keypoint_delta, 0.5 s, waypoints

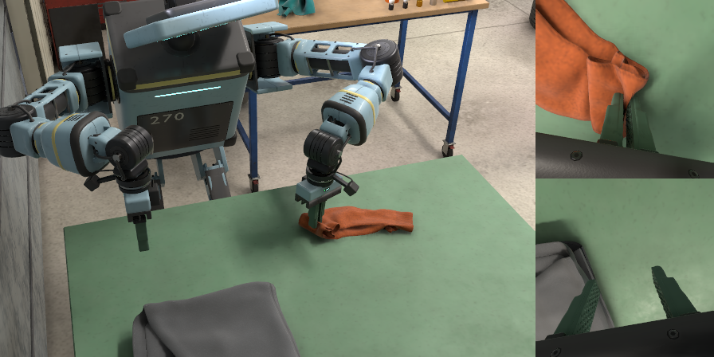R -264 927 1075, 2 100 -9, -24 9 97, 61. L 114 1055 1275, -5 100 -5, -75 -8 -66, 6. Base. Camera 1091, 0 59 81, 100 0 0

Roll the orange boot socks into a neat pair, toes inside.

R500500500 L533484520465490484461497473 B500500500
